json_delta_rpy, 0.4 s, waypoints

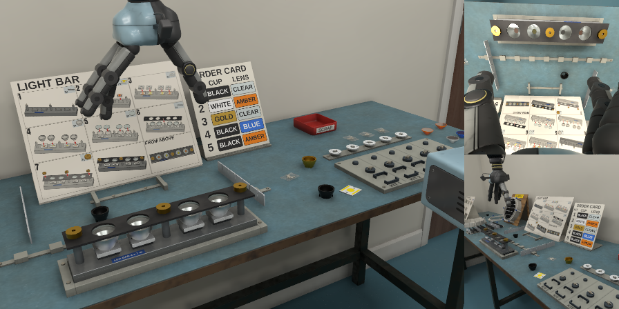R 527 546 1079, 0 1 -100, -13 99 1, 152, tips 0 -93 176, 30 123 158, 0 90 178, -30 123 158. Base. Camera -289 663 1308, 88 -28 -39, -32 -95 -4

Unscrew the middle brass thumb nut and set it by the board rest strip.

{"arm": {"position": {"x": -5.6, "y": 0.7, "z": -12.0}, "rotation": {"roll": -0.4, "pitch": 0.0, "yaw": -21.1}, "grip": 0.95, "thumb": {"thumb_x": 0.0, "thumb_y": 9.2, "thumb_z": 0.2}, "index": {"index_x": 0.0, "index_y": 1.3, "index_z": -1.3}, "middle": {"middle_x": 0.0, "middle_y": -8.8, "middle_z": 0.0}, "ring": {"ring_x": 0.0, "ring_y": 1.3, "ring_z": -1.3}}}
